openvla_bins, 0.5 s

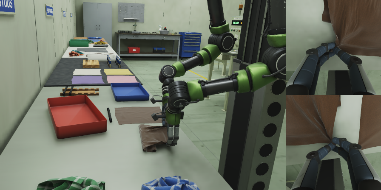R 114 137 1195, -4 96 29, -11 -29 95, 0, tips 0 -2 145, 12 6 147, -12 1 146. L 113 191 1012, -3 96 29, -11 -29 95, 0, tips 0 6 146, 12 -4 147, -12 -1 147. Base. Camera 1316, 4 -96 -29

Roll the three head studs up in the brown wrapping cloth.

128 130 130 128 128 128 18 128 98 139 128 153 135 128 150 135 128 130 128 128 128 128 26 128 157 139 128 101 136 128 98 137 128 128 128
